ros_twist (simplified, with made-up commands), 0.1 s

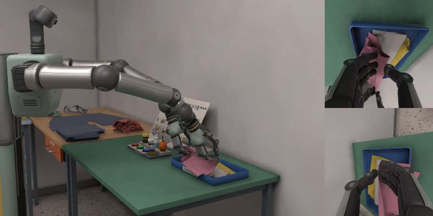R 835 -246 110, 58 10 -81, -70 -45 -56, 0, tips 0 -10 145, 23 12 147, 0 7 144, -23 12 147. L 744 -81 83, 43 -21 -88, 81 51 27, 1, tips 0 10 144, 23 -12 146, 0 -8 144, -23 -12 147. Base. Camera 546 -1745 566, 5 98 -17, 100 -5 0

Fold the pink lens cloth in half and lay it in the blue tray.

right_twist: {linear: {x: 0.046, y: 0.033, z: -0.030}, angular: {x: 0.03, y: -0.09, z: -0.01}}
right_gripper: {position: 0.000}
right_thumb: {thumb_x: 0.000, thumb_y: 0.000, thumb_z: 0.000}
right_index: {index_x: 0.000, index_y: 0.000, index_z: 0.000}
right_middle: {middle_x: 0.000, middle_y: 0.000, middle_z: 0.000}
right_ring: {ring_x: 0.000, ring_y: 0.000, ring_z: 0.000}
left_twist: {linear: {x: 0.039, y: 0.013, z: -0.017}, angular: {x: -0.09, y: -0.04, z: 0.00}}
left_gripper: {position: 0.000}
left_thumb: {thumb_x: 0.000, thumb_y: 0.000, thumb_z: 0.000}
left_index: {index_x: 0.000, index_y: 0.000, index_z: 0.000}
left_middle: {middle_x: 0.000, middle_y: 0.000, middle_z: 0.000}
left_ring: {ring_x: 0.000, ring_y: 0.000, ring_z: 0.000}
cmd_vel: {linear: {x: 0.000, y: 0.000}, angular: {z: 0.00}}
